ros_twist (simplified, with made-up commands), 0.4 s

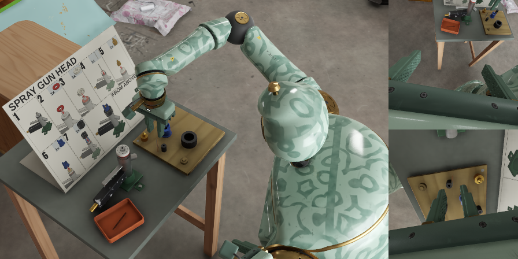R 549 -176 110, 0 0 -100, 96 -29 0, 26. L 276 272 317, 61 -45 -65, -60 -80 -1, 110. Base. Camera 213 651 1125, 17 -64 -75, -96 -27 1

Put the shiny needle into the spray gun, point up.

right_twist: {linear: {x: -0.001, y: -0.001, z: -0.023}, angular: {x: 0.00, y: 0.00, z: 0.00}}
right_gripper: {position: 0.026}
left_twist: {linear: {x: 0.000, y: 0.000, z: 0.000}, angular: {x: 0.00, y: 0.00, z: 0.00}}
left_gripper: {position: 0.110}
cmd_vel: {linear: {x: 0.000, y: 0.000}, angular: {z: 0.000}}
